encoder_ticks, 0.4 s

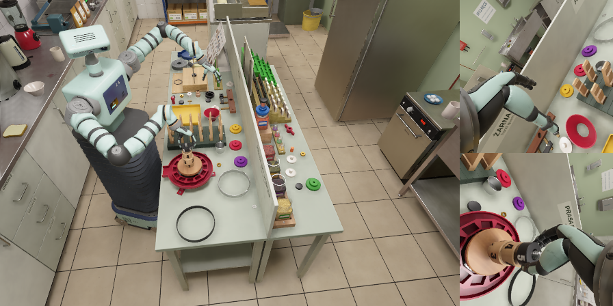R joints 70 45 -59 110 82 -115 83, 500 -126 251, 2 -37 -93, 94 32 -11, 39, tips 13 13 105, 18 65 105, 4 64 105. L joints 88 94 -81 113 97 -67 64, 493 345 343, 0 0 -100, -100 0 0, 81, tips 13 10 103, 18 -89 104, 3 -90 105. Torso joints 323. Base. Camera 937 -976 1221, -16 65 -74, 97 24 0
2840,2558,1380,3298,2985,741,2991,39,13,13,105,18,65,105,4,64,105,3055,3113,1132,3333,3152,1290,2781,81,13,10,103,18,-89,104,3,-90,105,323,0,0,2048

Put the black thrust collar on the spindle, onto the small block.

2829,2553,1377,3296,2968,749,2987,24,15,33,101,17,51,103,4,57,104,3054,3113,1132,3333,3151,1290,2781,81,13,10,103,18,-89,104,3,-90,105,323,0,0,2048
